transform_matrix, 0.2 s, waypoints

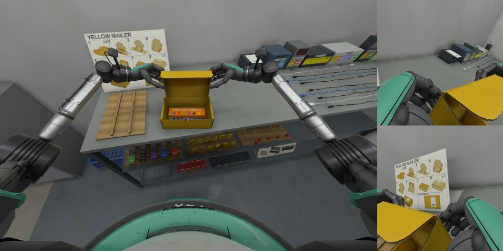R 584 -94 1034, -22 84 -50, 94 32 12, 46, tips 15 16 124, 21 77 125, 4 77 125, -12 77 121, -27 79 109. L 586 105 1032, -23 -84 -50, -94 33 -12, 42, tips 15 -16 124, 21 -73 125, 4 -73 125, -12 -71 121, -27 -73 109. Base. Head 0 50. Camera 103 0 1360, 59 0 -80, 0 -100 0
right matrix: -0.259 0.941 -0.217 0.584 0.441 0.315 0.840 -0.094 0.859 0.122 -0.497 1.034; gripper: 0.046; thumb: 0.015 0.016 0.124; index: 0.021 0.077 0.125; middle: 0.004 0.077 0.125; ring: -0.012 0.077 0.121; little: -0.027 0.079 0.109
left matrix: -0.268 -0.936 -0.229 0.586 -0.440 0.330 -0.835 0.105 0.857 -0.123 -0.500 1.032; gripper: 0.042; thumb: 0.015 -0.016 0.124; index: 0.021 -0.073 0.125; middle: 0.004 -0.073 0.125; ring: -0.012 -0.071 0.121; little: -0.027 -0.073 0.109
base: 0.000 0.000 0.000
head: -0.001 0.874

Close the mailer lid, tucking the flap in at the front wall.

right matrix: -0.397 0.908 -0.132 0.567 0.441 0.315 0.840 -0.093 0.805 0.275 -0.526 1.028; gripper: 0.048; thumb: 0.016 0.013 0.124
left matrix: -0.405 -0.903 -0.143 0.567 -0.440 0.330 -0.836 0.104 0.802 -0.276 -0.531 1.026; gripper: 0.045; thumb: 0.015 -0.017 0.124; index: 0.021 -0.077 0.125; middle: 0.004 -0.077 0.125; ring: -0.012 -0.077 0.121; little: -0.027 -0.079 0.109
base: 0.000 0.000 -0.001
head: 0.001 0.873
